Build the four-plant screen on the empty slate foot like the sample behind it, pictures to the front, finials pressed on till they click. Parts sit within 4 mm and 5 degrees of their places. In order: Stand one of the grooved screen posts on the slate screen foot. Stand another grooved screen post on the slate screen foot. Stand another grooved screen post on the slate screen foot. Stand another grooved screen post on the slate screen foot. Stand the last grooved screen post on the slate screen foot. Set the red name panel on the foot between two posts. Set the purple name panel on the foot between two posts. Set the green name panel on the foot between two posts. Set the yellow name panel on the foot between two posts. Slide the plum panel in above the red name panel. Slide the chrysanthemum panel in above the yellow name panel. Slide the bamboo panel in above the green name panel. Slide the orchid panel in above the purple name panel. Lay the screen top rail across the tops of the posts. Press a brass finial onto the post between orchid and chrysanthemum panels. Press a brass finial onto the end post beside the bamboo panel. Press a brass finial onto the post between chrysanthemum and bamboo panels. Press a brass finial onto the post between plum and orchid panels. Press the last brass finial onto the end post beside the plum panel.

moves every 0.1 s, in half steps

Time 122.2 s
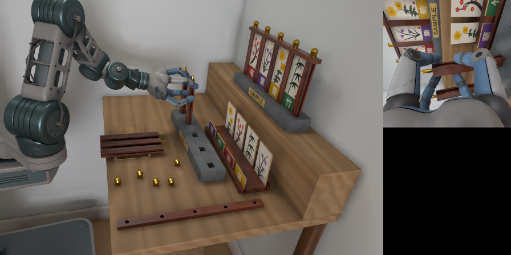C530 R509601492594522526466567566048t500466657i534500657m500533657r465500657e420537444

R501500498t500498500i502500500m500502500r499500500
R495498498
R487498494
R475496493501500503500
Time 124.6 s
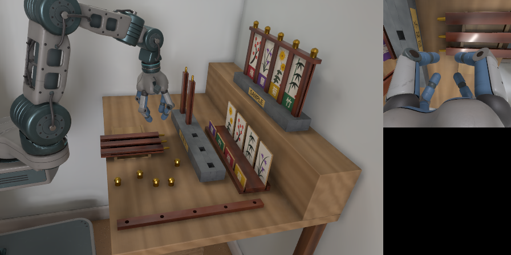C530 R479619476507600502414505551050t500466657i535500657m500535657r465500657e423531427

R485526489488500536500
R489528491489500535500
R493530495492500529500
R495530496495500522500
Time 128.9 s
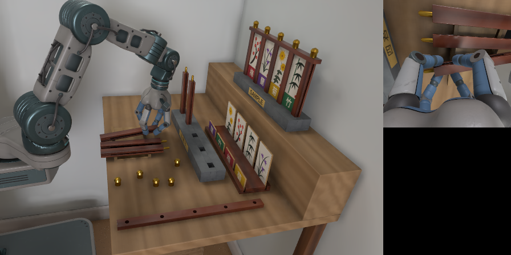C530 R475632476485599495411489544030t500476657i528500656m500524657r473500657e436537436

R523434493509506469500
R532432492511508465500
R540432489514508464500
R547436488514508464500
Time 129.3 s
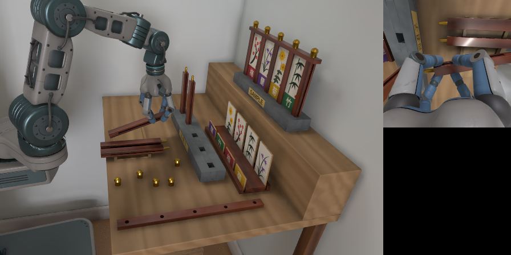C530 R482618475509600503413507548030t500476657i528500656m500524657r473500657e425532427

R551440488514508463500
R553446488514506463500
R557450486514506463500
R558456486514506463500
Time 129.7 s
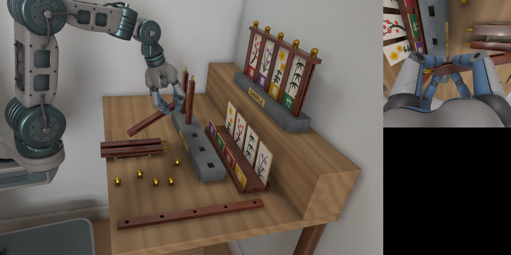C530 R494607472536593512419524554030t500476657i528500656m500524657r473500657e417530420

R558460486516508463500
R557460486518508464500i475499487m499473484r529499485
R557462486518506464500i475499487m499473484r529499485
R556462487516506463500i475499487m499473484r529499485
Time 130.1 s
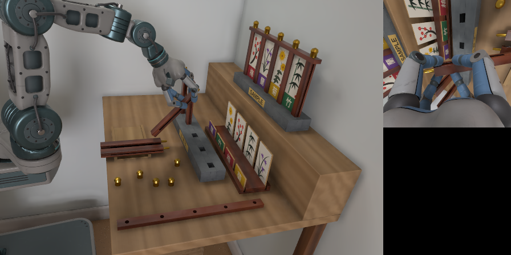C530 R507598469559578520430537562030t500476657i528500656m500524657r473500657e413529415

R553464488518506464500i475499487m499473484r528499485
R548466491518504464500i475499487m499473484r528498485
R543468491520504465500i475498487m499473484r528498485
R534476493519504467500i475498487m499473485r528498485
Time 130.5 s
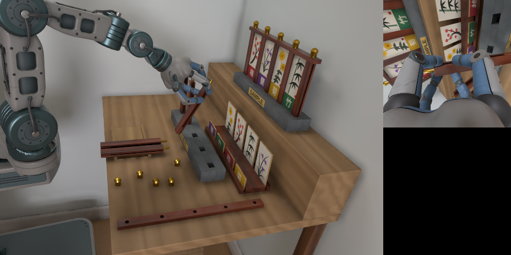C530 R518590467578557526444545569030t500476657i528500656m500524657r473500657e411529413

R524490495516502470500i475498487m499473485r528498485
R513502495512502477500i475498487m498473485r528498485
R505508498508502486500i475498487m498473485r528498485
R502508501i475498487m498473485r528498485
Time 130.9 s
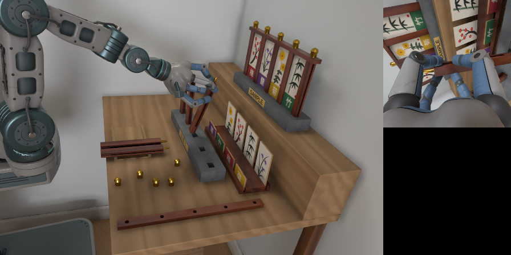C530 R522589466587541529453547574030t500476657i528500656m500524657r473500657e412529413

R500504500501500498500i475498487m498473485r528498485
Ri475498487m498473485r528498485
Ri475498487m498473485r528498485
Ri475498487m498473485r528498485
Ri475498487m498473485r528498485
Ri475498487m498473485r528498485
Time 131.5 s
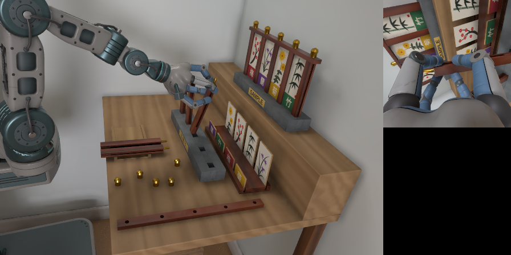C530 R522589466587540529453547574030t500476657i528500656m500524657r473500657e412529413

R503506499502500501500i475498487m498473485r528497485
R506516496506500501500i475497487m498473485r528497485
R509520495508500501500i475497487m498473485r528497485
R510514493i475497487m498473485r529497485
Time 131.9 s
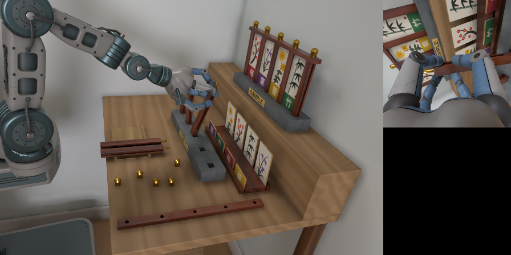C530 R523592465587539531453544576030t500476657i528500656m500524657r473500657e414530414

R510506493i475497487m498473485r529497485
R512504492i475497487m498473485r529497485
R505502498497498497500i475497487m498473485r529497485
R491500505493500490500i475497488m498473485r529497485
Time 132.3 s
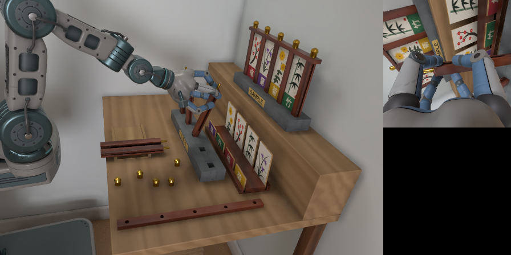C530 R525593465587538531453546576030t500475657i527500656m500525657r473500657e415530414

R477500512490500483500i476497488m498473485r528497485
R469502517489500480500i476497488m498473485r528497485
R466506518487500479500i476497488m497473485r528497485e500506524
R465506520486500478500i476497488m497473485r528497485e504510530
